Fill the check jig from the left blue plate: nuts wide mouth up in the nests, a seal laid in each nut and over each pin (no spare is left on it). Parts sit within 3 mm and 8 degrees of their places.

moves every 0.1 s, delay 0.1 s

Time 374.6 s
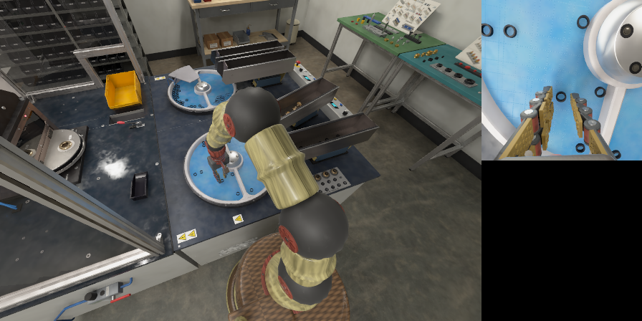C554 R471715377500600500586500552027e503563320

hold
hold
R501499500
R501502499
R502507497
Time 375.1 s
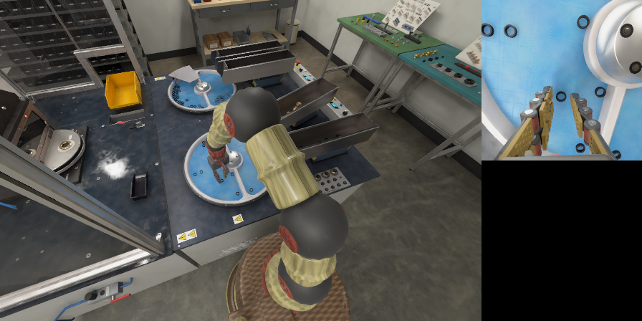C554 R471715378500600500586500552027e503563320

R502510497
R501509498
R501506499
hold
R501499500
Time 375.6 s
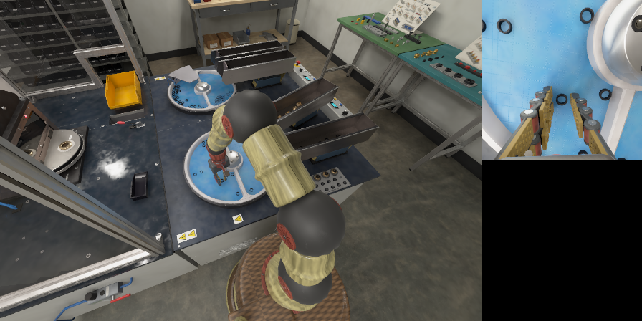C554 R471720377500600500586500552027e502566322

hold
R501499500500500500490
R501499500500500500490
R501499500500500500490
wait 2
R501499499500500500490
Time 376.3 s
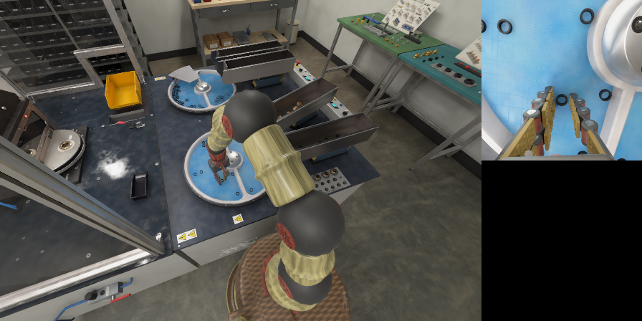C554 R471720377500600500585500552019e502566323

hold
hold
R502491499
R503479499
R506473497
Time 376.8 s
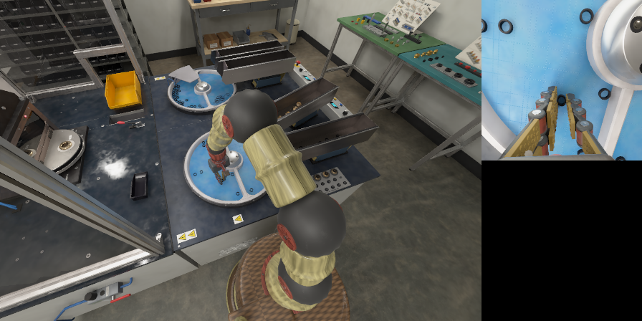C554 R471718377500600500585500552013e502566322

R511475494
R511484493
R506493497
hold
hold
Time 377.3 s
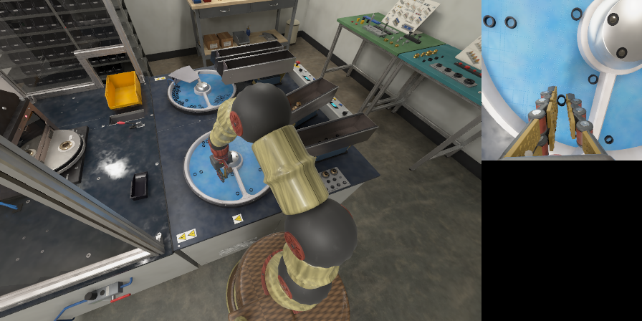C554 R474710375500600500585500552013e506559317

hold
hold
R502497498
R502497498
hold
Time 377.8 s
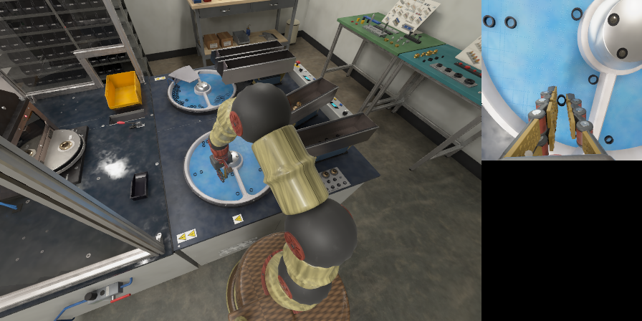C554 R475710375500600500585500552013e506559316

hold
R514498494
R529497487
R541497482500499500500
R547497479500498500500
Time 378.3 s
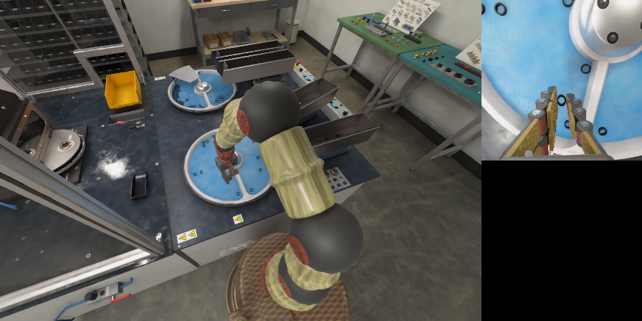C554 R483709371500600500585500552013e510557314

R549497479500498500500
R549497479500498500500
R549498481
R550498482500499499500
R551499485500498499500
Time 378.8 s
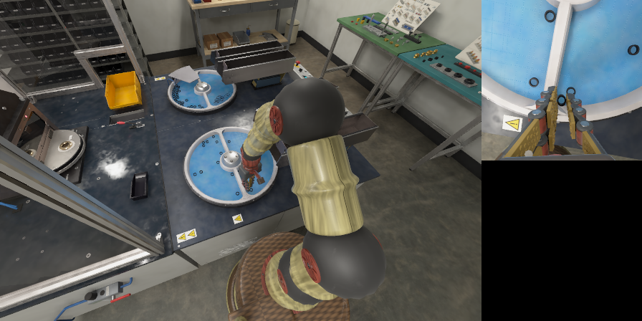C554 R508709361499600500584501555013e523551307

R552499489
R553499493500498499500
R553499496
R553500500499498498500
R553501504499498498500
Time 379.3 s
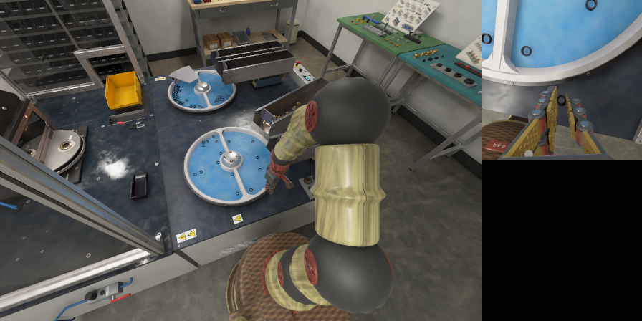C554 R536709356498600501582501558013e536549304

R552501508500498498500
R552501511
R552502513500498499500
R551502515500498499500
R551502515500498498500
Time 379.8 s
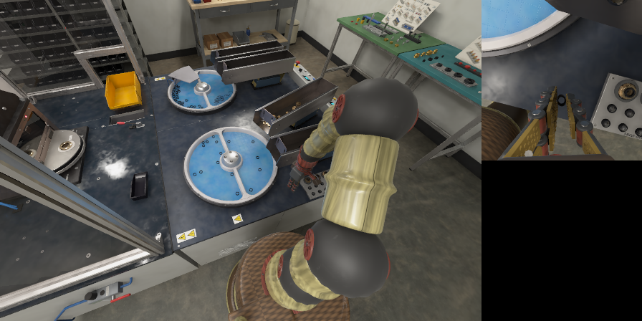C554 R565711361498600500579501561013e549552308

R550501516
R550501516500498499500
R550502516
R551502515501498498500
R550502515
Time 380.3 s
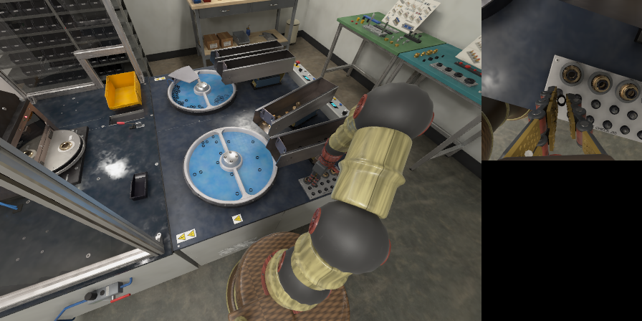C554 R592713369499600500578501563013e563558314

R550501516500498499500
R550501516500498499500
R550502516
R550502515501499499500
R548502514501498499500
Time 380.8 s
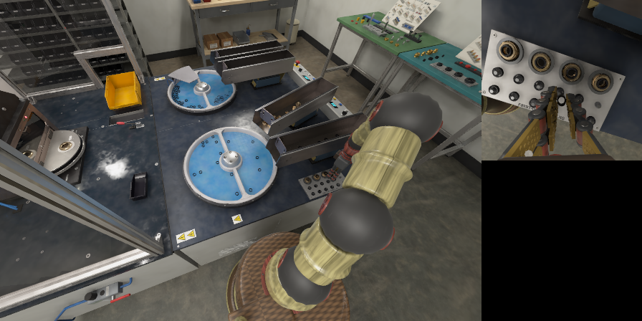C554 R619714378499600500576501565013e577566320

R543503513
R526509508500499498500
R508513502
R499508500
hold
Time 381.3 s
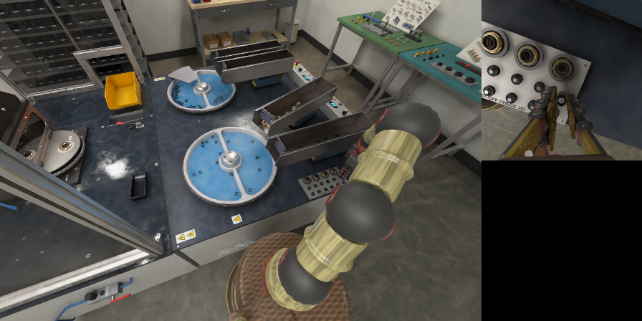C554 R634720382500600499574501567013e587576324

hold
R500499498
hold
hold
R498498499
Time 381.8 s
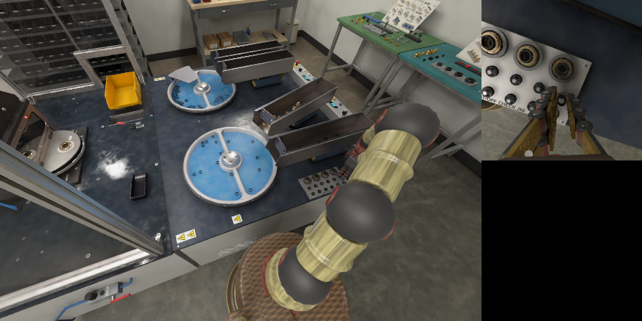C554 R634720382500600500574500567013e587576324

R497499499
hold
hold
hold
R500500499
R500503499
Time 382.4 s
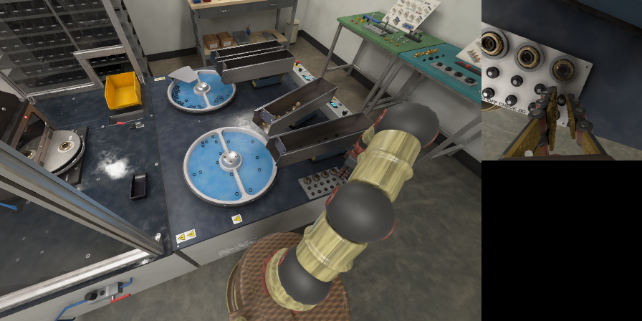C554 R633720382500600500574500567013e587576324

R499505499
R499505499500500500509
hold
R499503498
hold
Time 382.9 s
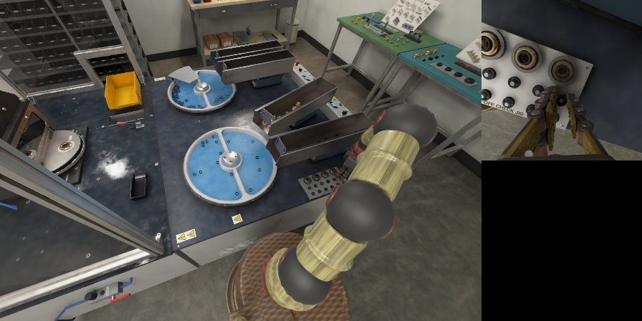C554 R634722383500600500574500567015e588577325

hold
hold
hold
hold
R499485499
R497474497
